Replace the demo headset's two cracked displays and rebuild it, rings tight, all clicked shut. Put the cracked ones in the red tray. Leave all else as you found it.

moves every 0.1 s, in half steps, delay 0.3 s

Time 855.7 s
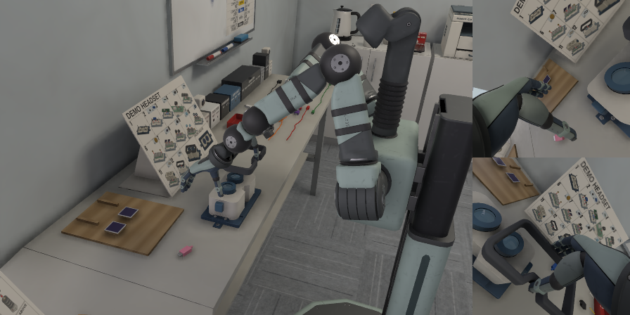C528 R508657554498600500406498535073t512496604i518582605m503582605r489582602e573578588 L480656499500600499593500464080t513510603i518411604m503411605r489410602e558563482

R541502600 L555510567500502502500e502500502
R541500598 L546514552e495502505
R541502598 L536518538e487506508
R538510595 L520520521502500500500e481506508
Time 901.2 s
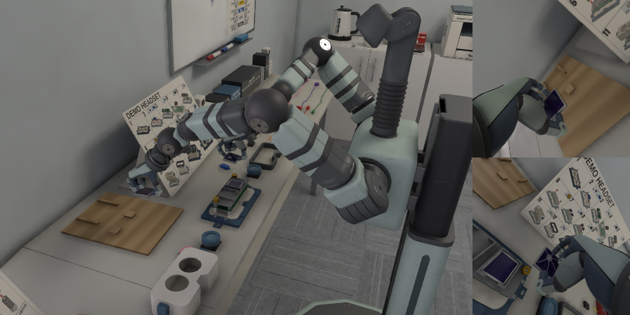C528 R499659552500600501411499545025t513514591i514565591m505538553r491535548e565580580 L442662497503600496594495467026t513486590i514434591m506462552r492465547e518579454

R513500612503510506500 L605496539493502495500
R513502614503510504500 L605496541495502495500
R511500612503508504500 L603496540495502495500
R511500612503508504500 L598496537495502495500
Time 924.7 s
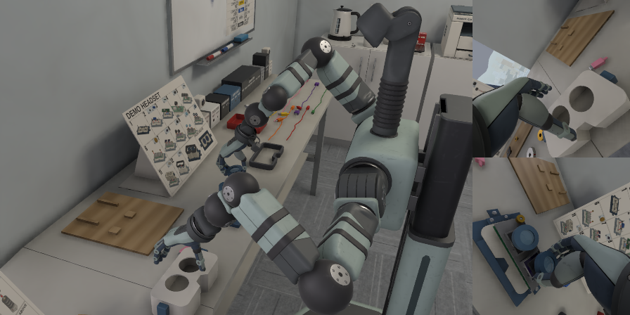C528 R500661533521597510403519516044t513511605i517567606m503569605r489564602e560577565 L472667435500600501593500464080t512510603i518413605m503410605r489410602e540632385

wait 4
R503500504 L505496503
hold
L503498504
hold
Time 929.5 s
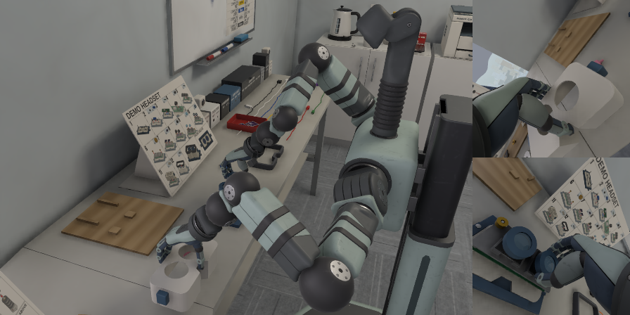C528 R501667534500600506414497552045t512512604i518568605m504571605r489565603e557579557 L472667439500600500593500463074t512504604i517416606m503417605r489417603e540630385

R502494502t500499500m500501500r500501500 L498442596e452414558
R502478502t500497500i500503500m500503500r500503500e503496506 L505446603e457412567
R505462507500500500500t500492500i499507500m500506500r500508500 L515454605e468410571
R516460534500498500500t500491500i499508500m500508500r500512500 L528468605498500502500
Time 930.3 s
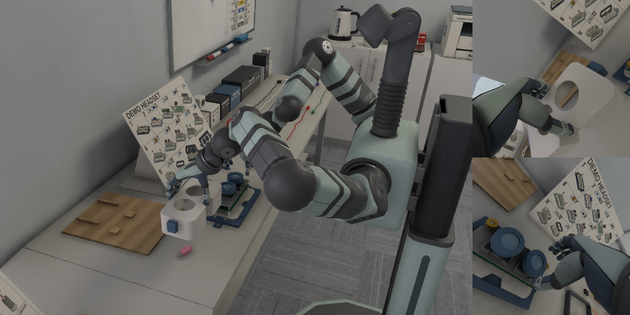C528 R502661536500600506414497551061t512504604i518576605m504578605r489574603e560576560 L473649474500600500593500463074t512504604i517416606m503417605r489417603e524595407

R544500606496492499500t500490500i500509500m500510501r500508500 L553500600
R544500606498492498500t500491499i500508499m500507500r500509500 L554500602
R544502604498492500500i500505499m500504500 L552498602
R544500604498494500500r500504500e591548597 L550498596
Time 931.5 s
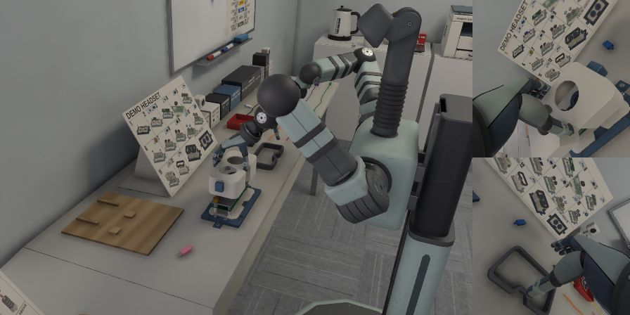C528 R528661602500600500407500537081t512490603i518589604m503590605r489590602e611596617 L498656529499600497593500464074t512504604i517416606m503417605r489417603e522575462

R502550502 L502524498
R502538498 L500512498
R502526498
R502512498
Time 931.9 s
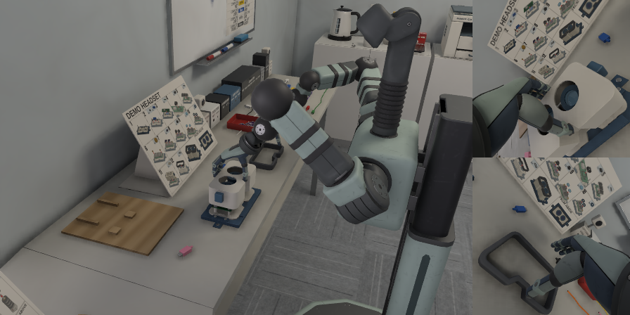C528 R530671607500600500407500536081t512490603i518589604m503590605r489590602e615604621 L498664529499600497593500464074t512504604i517416606m503417605r489417602e520578466

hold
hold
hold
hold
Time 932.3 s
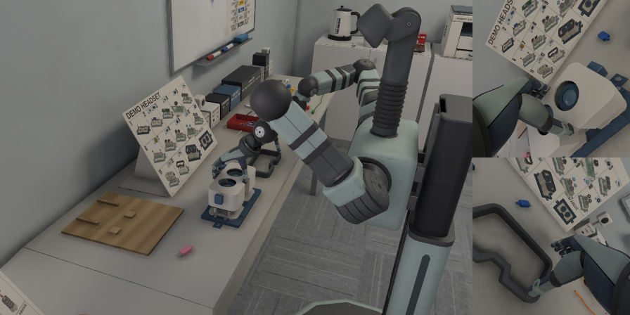C528 R530676607500600500407500536081t512490603i518589604m503590605r489590602e614607621 L498665529499600497593500464074t512504604i517416606m503417605r489417602e519579467

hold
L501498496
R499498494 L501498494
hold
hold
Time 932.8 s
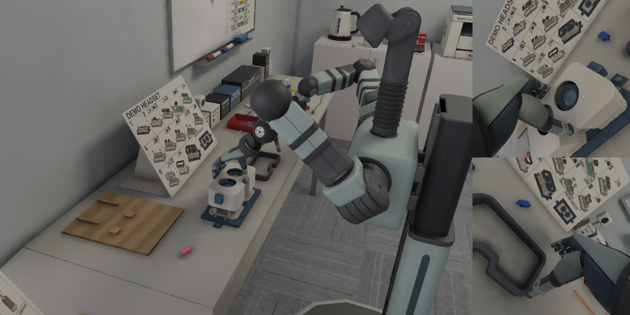C528 R530676607500600500407500536081t512490603i518589604m503590605r489590602e614607621 L498665529499600497593500464074t512504604i517416606m503417605r489417602e519579467

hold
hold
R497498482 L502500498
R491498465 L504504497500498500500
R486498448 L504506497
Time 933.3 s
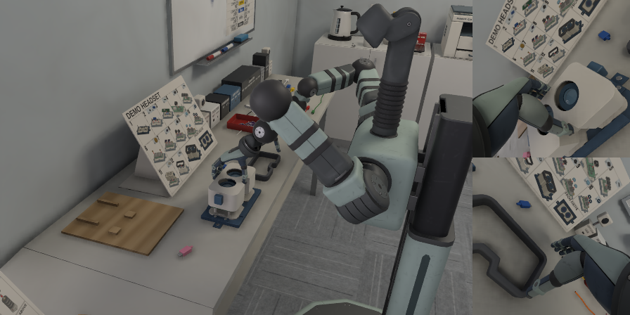C528 R530676607500600500407500536081t512490603i518589604m503590605r489590602e614606621 L498665528499600497593500464074t512504604i517416606m503417605r489417602e519579466

R484498436e440466483 L502506498
R484498438e441468480 L502506498t500489501i501503501m501505501r500503500
R488498447e447472477 L502508498
R493498461e460480481
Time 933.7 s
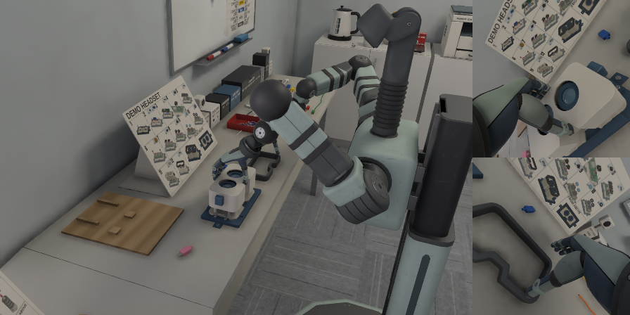C528 R528676601500600500407500536081t512490603i518589604m503590605r489590602e608602620 L499666528499600497594500465074t512504604i517416606m503417605r489417602e519579467

R495498474e471490487
R498498488
R499498496500500500500
R502498498
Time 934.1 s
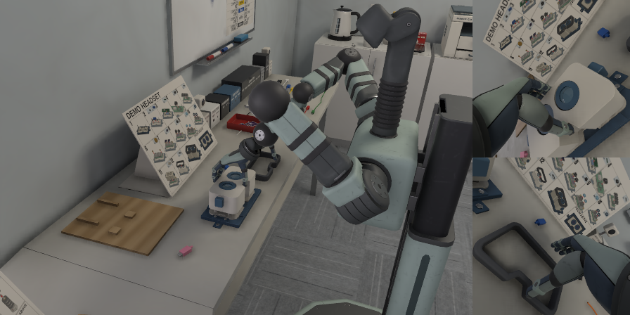C528 R525676590500600500407500536081t512490603i518589604m503590605r489590602e598596615 L498668528499600497594500465075t512504604i518416606m504417606r489417602e519580468

hold
R502500498 L502498498t500486501i500506501m500506500r500504501
R499506496 L506502499500502500500t501476501i499512502m500509500r500505501
R499516496 L508506501t501471500i499514502m500511500r500506501
R501522496 L506510501t501469499i500515502m500512500
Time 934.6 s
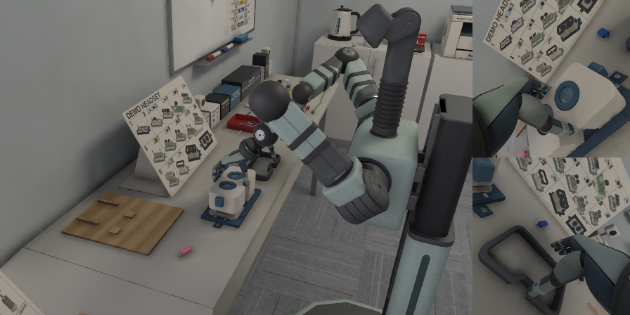C528 R525676588500600500407500536081t512490603i518589604m503590605r489590602e596595615 L499668528499600497594500465074t512504604i518416606m504417606r489417602e519580468

R502522498 L504510499
R502518498 L502506498
R502514498t500501501i500498501m500498500r500498500 L497502496
R502508498t500504501i500495501m500495500r500495500 L493500493
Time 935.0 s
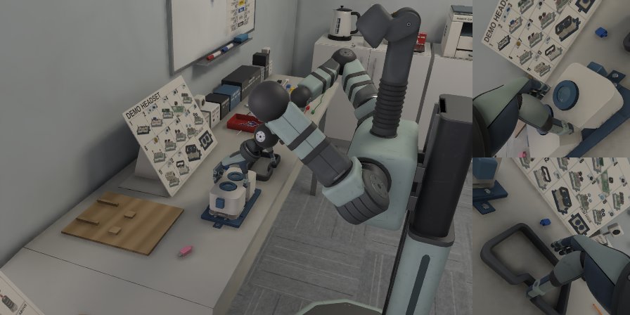C528 R524679588500600500407500536081t512490603i518589604m503590605r489590602e594596615 L499669528499600497593500464073t513503604i517417606m503418605r489417602e519581469

R502504498t500505501m500495500 L491500494
Rt500505501i500495500m500495500r500495500 L495500495
Rt501500500i500501500m500495500r500495500
Ri500501500m500495500r500495500 L504500497t499469499
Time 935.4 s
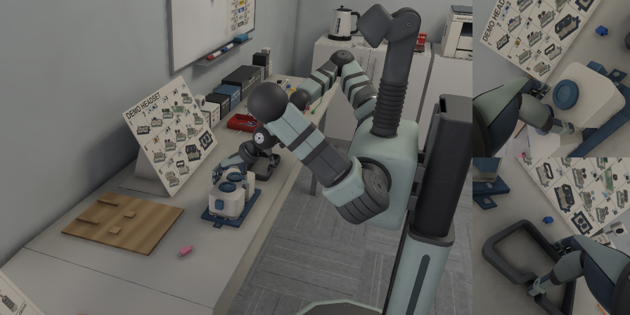C528 R524683588500600500407500536081t512491604i518585605m503586605r489586602e593598615 L498670528499600497593500464073t513503604i517417606m503418605r489418602e518581468

Rt500510503i500493501m500498500r500499500 L508504501
Rt499523504i500486502m500496500r500498500 L508508501
Rt500533503i500482502m500493501r500496500 L506510499
R502490500m500492500 L504512497
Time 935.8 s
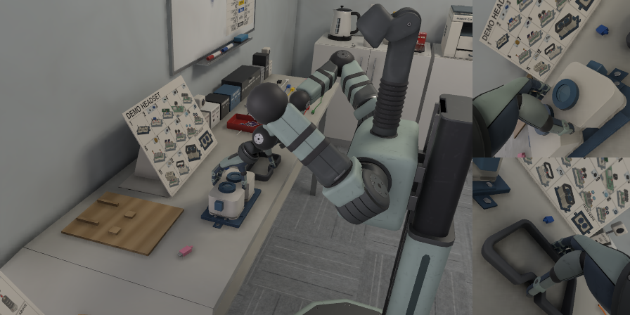C528 R525683588500600500407500536080t513491603i518585605m503582605r489582602e593598615 L498670528499600497593500464073t514503604i518417606m504418606r489418603e517582468

R500480500i499481501m500490500r501494501 L506516497
R500468498t499529502 L506520497
R500462498t499529501 L506524497
R500468498 Lt502467498i500515502m500510499r501504500
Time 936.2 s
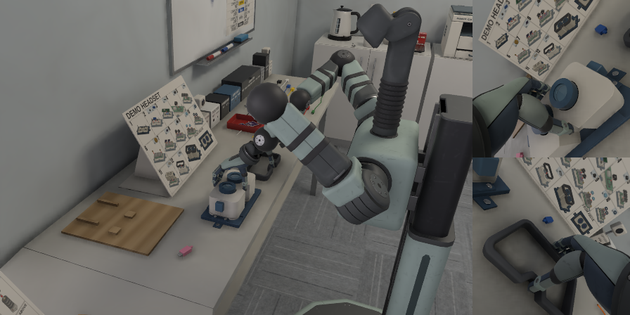C528 R525682588500600500407500536075t513496605i518583606m503583605r489583602e593598615 L499671528499600497593500464073t513503604i517417606m503418606r489418602e517582469

R500476498
hold
hold
R498498500 L506520497
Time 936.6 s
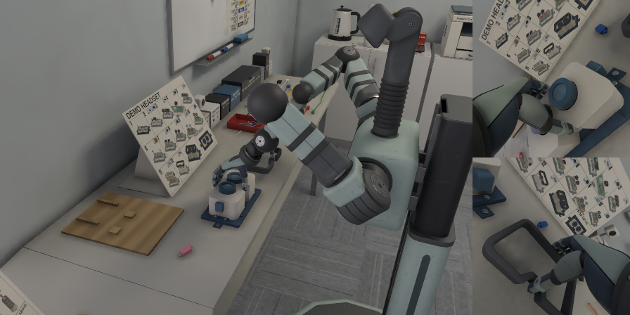C528 R525675588500600500407500536074t513495605i517582606m503582605r489582602e596595614 L499672528498600498593501464073t512502604i517417606m503417605r489417602e517582470

L506520497500502498500
hold
L504514497e490514502
L502510498
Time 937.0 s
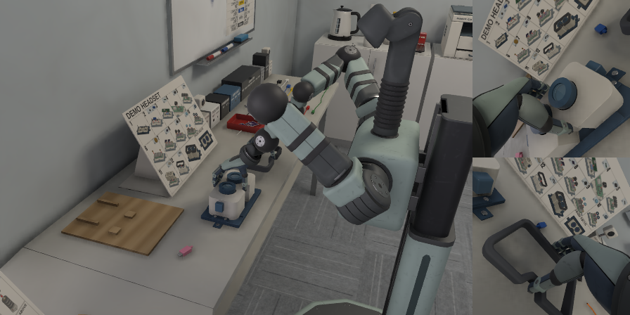C528 R525674588500600500407500536074t513495605i517581606m503582605r489582602e596594614 L499672528498600498593501464073t512502604i517416606m503417605r489417602e517582470

L499504496
R502498498t498529502i500482501m501491500 L499498496
L500496498
L500494498
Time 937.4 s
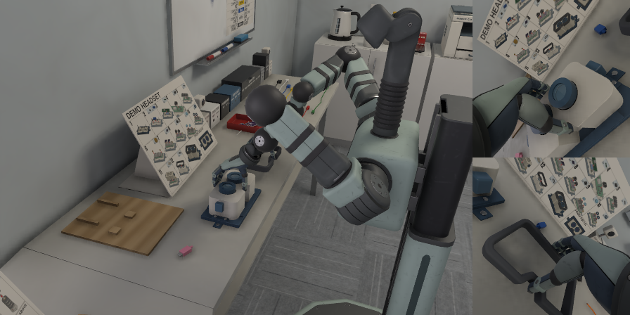C528 R525674588500600500407500536074t513495605i517581606m503582605r489582602e596594614 L499672528499600497593500464073t513502604i517416606m503417605r489417602e517583469

L500492498
hold
hold
L500496498t499484501i500508502m500505501r500502500
Rt501529502i499483501m500491500r500495501 L500498498t499500500i500500501m500499500r500499500
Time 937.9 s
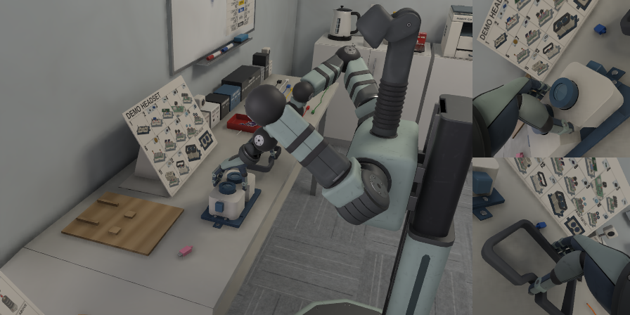C528 R525674588500600500407500536074t511494605i518581606m504582605r490582602e597594614 L499671528500600497593499463072t514502604i517416606m503417605r489417602e517583468

L500500498t500501500i500499500
Lr500499500
Lm500499500r500499500
R500496498 Lt500499501i500499500m500498500r500498500
R500482498t501529502r500496500 L502498498t500503500i500497499m500495500r500495500
R499464496 L502494498t500506499i500496499m500494500r500494500
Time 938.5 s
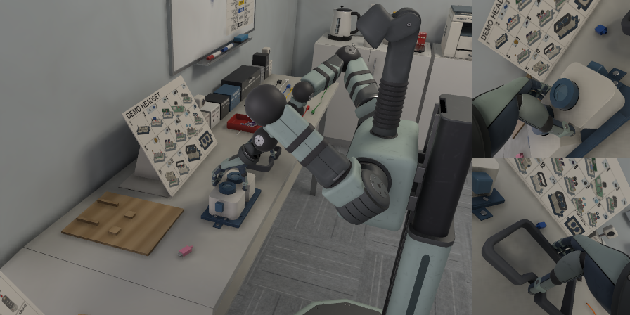C528 R525674588500600500407500536074t512495605i518581606m504582605r489582603e597594614 L498671528499600498593500464077t513506604i517415606m503416605r489416602e517583468

R498440490 L504478497t499505498m500496500r500496500
R494422481 L503460493t499502499
R484428456e483454464 L495444474
R473446430502500498500e450450448 L485440450
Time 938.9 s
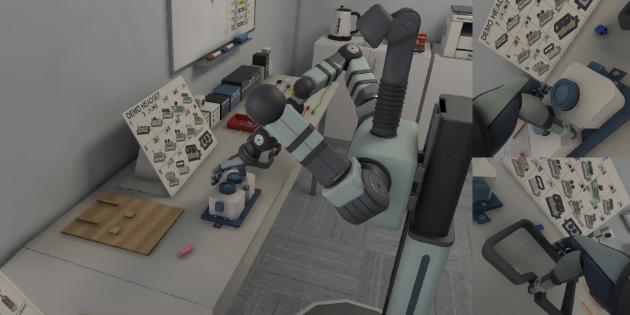C528 R524669588500600500407500536074t512495605i518581606m504582605r489582602e598592613 L498671528499600497593500464080t513510603i517412605m503411605r489410602e517582468

R463472411 L471460420
R458490404 L463484399502498498500
R457498402 L461494389
R460498404 L461494389502500500500e498536370
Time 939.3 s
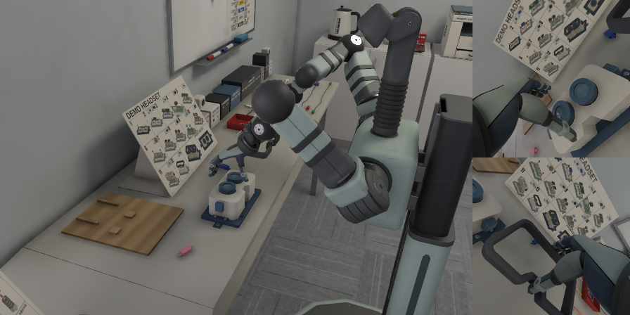C528 R520656577500600500407500536074t512495605i518581606m504582605r489582602e595582606 L496659521499600498593500463080t513511603i517411604m503410605r489410602e519577459

R460498404 L463496389502500500500e505548371
R460498404500502500500 L461496389e516554377
R460498406 L464496395500498498500e524556390
R463500409 L468496404
